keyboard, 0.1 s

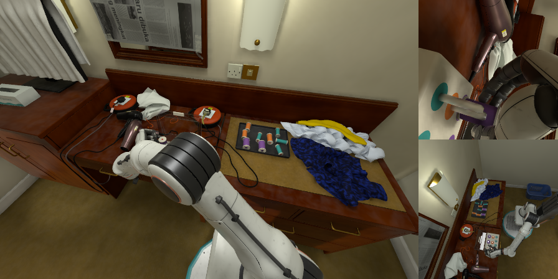R -255 658 571, 59 50 63, -74 1 68, 37, tips 21 38 177, 34 96 178, 9 96 178, -14 61 80, -31 59 72. Base. Head 13 48. Camera 747, 0 74 67, 100 0 0

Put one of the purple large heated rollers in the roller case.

> z6 index 0 -1 0 middle 0 1 0 ring 0 -3 4 little 0 -2 5
